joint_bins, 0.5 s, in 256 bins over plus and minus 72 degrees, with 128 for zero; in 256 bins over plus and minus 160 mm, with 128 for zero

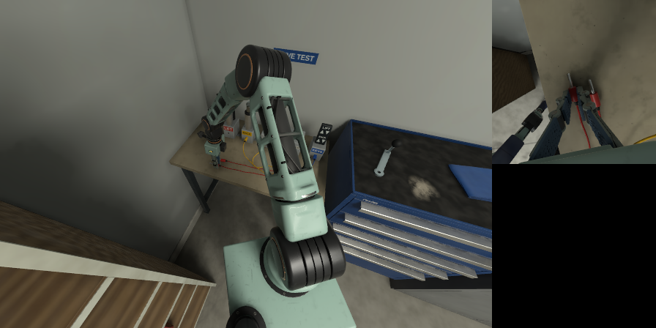R joints -1 52 20 95 -22 34 -30, 546 168 22, 3 8 -100, 89 -46 0, 14. Torso joints 386. Camera -7 120 714, 60 -12 -79, -20 -98 0

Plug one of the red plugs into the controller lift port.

132 117 129 134 133 132 132 0 128
